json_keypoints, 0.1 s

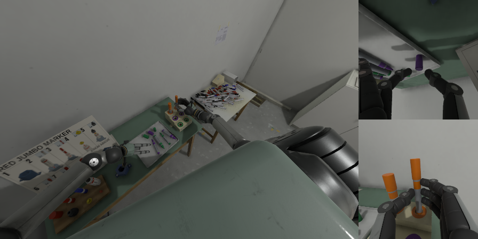R 678 -286 140, 87 49 0, 49 -87 1, 9, tips 0 -15 145, 23 12 146, 0 12 146, -23 12 146. L 527 102 58, 46 -28 -84, 53 85 1, 27, tips 0 23 145, 23 -101 131, 0 -21 147, -23 -103 129. Base. Camera 120 -32 806, 52 -25 -82, -43 -90 0
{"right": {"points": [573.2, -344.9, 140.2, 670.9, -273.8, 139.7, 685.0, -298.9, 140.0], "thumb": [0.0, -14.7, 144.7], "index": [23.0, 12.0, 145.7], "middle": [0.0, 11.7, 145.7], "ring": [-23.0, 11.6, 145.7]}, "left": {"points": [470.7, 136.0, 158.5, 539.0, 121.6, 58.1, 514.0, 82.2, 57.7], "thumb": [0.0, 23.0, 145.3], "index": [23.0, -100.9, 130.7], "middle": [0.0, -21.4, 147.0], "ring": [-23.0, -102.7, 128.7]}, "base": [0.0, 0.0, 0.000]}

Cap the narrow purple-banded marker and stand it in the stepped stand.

{"right": {"points": [573.4, -344.7, 137.7, 673.3, -277.5, 137.2, 683.0, -294.9, 137.5], "thumb": [0.0, 11.0, 131.4], "index": [23.0, -3.1, 139.3], "middle": [0.0, -4.7, 138.1], "ring": [-23.0, -1.4, 140.2]}, "left": {"points": [472.4, 135.0, 156.0, 540.1, 120.8, 55.2, 515.2, 81.2, 55.0], "thumb": [0.0, 23.1, 145.3], "index": [23.0, -103.1, 129.3], "middle": [0.0, -21.5, 146.9], "ring": [-23.0, -102.3, 129.0]}, "base": [0.1, -0.1, 0.000]}
